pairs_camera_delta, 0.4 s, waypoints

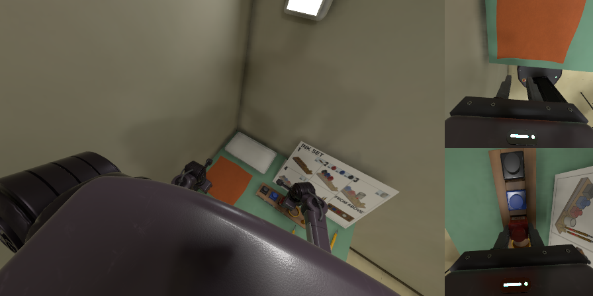R 331 284 783, 0 52 85, 60 -68 42, 37. L -102 200 744, 0 52 85, 81 50 -31, 32. Base. Camera 880, 0 -52 -85

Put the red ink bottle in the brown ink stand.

R: position x=-1 y=+4 z=+7 rotation rx=+0.0 ry=+0.3 rz=-0.2 grip=-12 | L: position x=+0 y=+0 z=+0 rotation rx=+0.0 ry=-0.1 rz=+0.0 | base forward=+0 left=+0 turn_left=+0.0
